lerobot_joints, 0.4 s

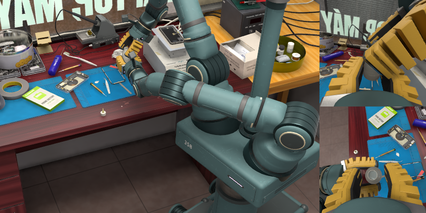R joints 90 11 -19 123 67 54 35, 71 -600 956, 60 -17 -78, -28 -96 0, 42. L joints -59 100 35 69 131 38 -10, 72 -599 918, -31 -95 0, -95 31 0, 29. Torso joints 94. Camera 1129 789 2053, -53 -59 -62, -76 65 3
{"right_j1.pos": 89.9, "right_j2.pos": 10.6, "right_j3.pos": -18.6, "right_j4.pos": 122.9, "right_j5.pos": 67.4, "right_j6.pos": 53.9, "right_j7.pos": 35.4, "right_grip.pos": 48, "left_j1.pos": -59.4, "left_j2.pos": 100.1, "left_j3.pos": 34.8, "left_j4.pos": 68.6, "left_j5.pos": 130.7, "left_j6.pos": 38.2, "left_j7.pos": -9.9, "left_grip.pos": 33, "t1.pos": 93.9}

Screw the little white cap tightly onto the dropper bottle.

{"right_j1.pos": 89.8, "right_j2.pos": 3.2, "right_j3.pos": -21.0, "right_j4.pos": 120.7, "right_j5.pos": 56.7, "right_j6.pos": 58.6, "right_j7.pos": 44.1, "right_grip.pos": 47, "left_j1.pos": -59.4, "left_j2.pos": 100.1, "left_j3.pos": 34.8, "left_j4.pos": 68.7, "left_j5.pos": 130.7, "left_j6.pos": 38.3, "left_j7.pos": -9.9, "left_grip.pos": 26, "t1.pos": 94.0}
